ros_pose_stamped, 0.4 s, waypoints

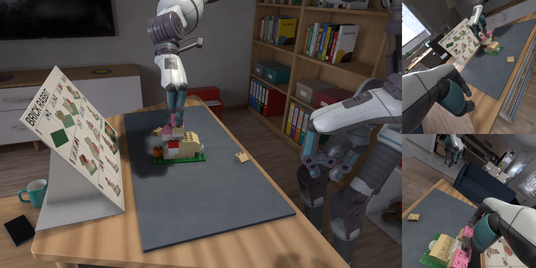R 697 -23 157, 1 4 -100, 21 98 4, 13, tips 21 35 153, 23 81 155, 9 55 79. L 510 347 179, 0 0 -100, -85 53 0, 4, tips 22 -40 153, 24 -75 155, 9 -54 93. Camera 864 662 471, -29 -84 -47, -95 32 1
right_pose: {position: {x: 0.6969, y: -0.0227, z: 0.1571}, orientation: {x: 0.107, y: 0.994, z: 0.021, w: 0.001}}
right_gripper: {position: 0.0125}
right_thumb: {thumb_x: 0.0210, thumb_y: 0.0353, thumb_z: 0.1529}
right_index: {index_x: 0.0230, index_y: 0.0810, index_z: 0.1546}
right_middle: {middle_x: 0.0086, middle_y: 0.0555, middle_z: 0.0786}
left_pose: {position: {x: 0.5096, y: 0.3469, z: 0.1787}, orientation: {x: 0.483, y: -0.876, z: 0.000, w: 0.001}}
left_gripper: {position: 0.0038}
left_thumb: {thumb_x: 0.0215, thumb_y: -0.0404, thumb_z: 0.1533}
left_index: {index_x: 0.0237, index_y: -0.0753, index_z: 0.1550}
left_middle: {middle_x: 0.0087, middle_y: -0.0541, middle_z: 0.0930}

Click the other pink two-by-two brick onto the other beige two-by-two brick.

right_pose: {position: {x: 0.6957, y: -0.0220, z: 0.1567}, orientation: {x: 0.106, y: 0.994, z: 0.020, w: 0.000}}
right_gripper: {position: 0.0000}
right_thumb: {thumb_x: 0.0232, thumb_y: 0.0559, thumb_z: 0.1470}
right_index: {index_x: 0.0260, index_y: 0.0615, index_z: 0.1490}
right_middle: {middle_x: 0.0086, middle_y: 0.0556, middle_z: 0.0786}
left_pose: {position: {x: 0.5095, y: 0.3472, z: 0.1789}, orientation: {x: 0.479, y: -0.878, z: 0.002, w: 0.001}}
left_gripper: {position: 0.0025}
left_thumb: {thumb_x: 0.0208, thumb_y: -0.0407, thumb_z: 0.1534}
left_index: {index_x: 0.0236, index_y: -0.0754, index_z: 0.1553}
left_middle: {middle_x: 0.0088, middle_y: -0.0541, middle_z: 0.0931}
